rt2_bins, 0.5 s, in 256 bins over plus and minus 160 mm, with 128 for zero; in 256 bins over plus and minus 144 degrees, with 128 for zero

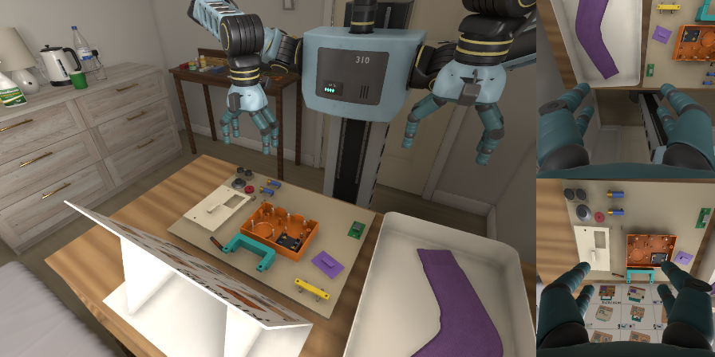R 461 -107 259, 1 0 -100, -3 100 0, 93, tips 19 -54 131, 19 55 132, -19 55 132, -19 -55 132. L 417 269 327, -4 0 -100, 0 -100 0, 92, tips 19 54 131, 19 -55 131, -19 -55 131, -19 55 131. Base. Camera 914 242 563, -67 -45 -59, -53 85 -4

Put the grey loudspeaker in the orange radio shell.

0 102 84 80 128 120 138 136 128 143 128 128 114 128 128 114 128 128 142 128 102 79 43 128 140 128 133 128 114 128 128 141 128 128 141 128 128 115 128 128 128 128
